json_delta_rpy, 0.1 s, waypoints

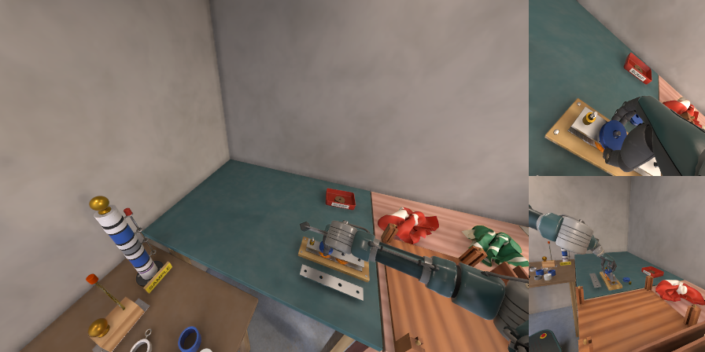R 541 -250 843, -1 0 -100, 91 -42 -1, 44, tips 15 17 124, 23 76 126, 6 77 125, -10 43 56, -22 42 51. Base. Camera 141 -7 1453, 82 -1 -57, -2 -100 0

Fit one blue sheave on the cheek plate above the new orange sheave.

{"arm": {"position": {"x": 0.0, "y": 0.0, "z": 2.0}, "rotation": {"roll": 0.2, "pitch": -0.2, "yaw": 0.3}, "grip": 0.32, "thumb": {"thumb_x": 0.0, "thumb_y": -1.0, "thumb_z": 0.0}, "index": {"index_x": 0.0, "index_y": 1.0, "index_z": 0.0}, "middle": {"middle_x": 1.0, "middle_y": 0.0, "middle_z": 0.0}, "ring": {"ring_x": 0.0, "ring_y": -1.1, "ring_z": 0.0}, "little": {"little_x": 0.7, "little_y": -0.8, "little_z": 0.7}}, "base": {"forward": 0.5, "left": -0.4, "turn_left": 0.0}}
